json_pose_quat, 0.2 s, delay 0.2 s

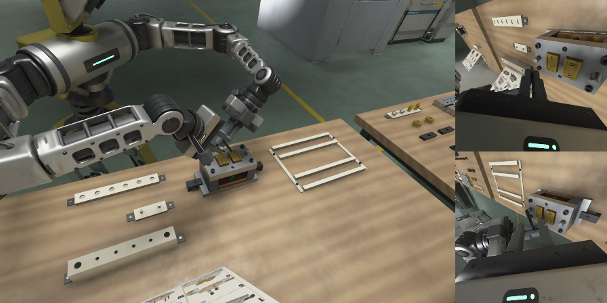R 510 -28 211, 30 64 -71, -30 -64 -71, 28. L 487 20 171, -29 -64 -71, 72 34 -61, 5. Base. Camera 696 -438 627, -27 66 -70, 89 45 8
{"right": {"position": [0.510, -0.028, 0.211], "rotation": [0.372, -0.903, 0.199, -0.085], "gripper": 0.028}, "left": {"position": [0.487, 0.020, 0.171], "rotation": [0.020, 0.428, 0.819, -0.382], "gripper": 0.005}, "base": [0.000, 0.000, 0.000]}

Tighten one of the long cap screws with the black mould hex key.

{"right": {"position": [0.501, -0.080, 0.233]}, "left": {"position": [0.498, 0.024, 0.171], "rotation": [0.029, 0.401, 0.849, -0.342], "gripper": 0.000}}
